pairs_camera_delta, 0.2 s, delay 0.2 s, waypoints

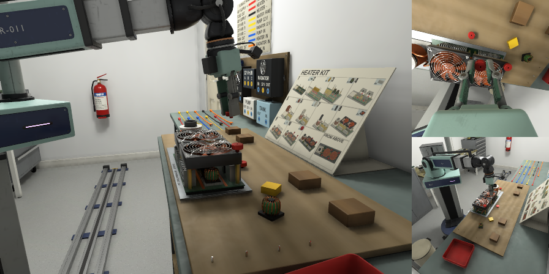R 58 -68 667, 17 95 25, 46 15 -87, 24. Base. Camera 276, -3 -97 -24

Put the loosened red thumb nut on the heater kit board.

position x=+43 y=+14 z=+9 rotation rx=+9.3 ry=+53.4 rz=+14.2 grip=-6 | base forward=+0 left=-1 turn_left=+0.0
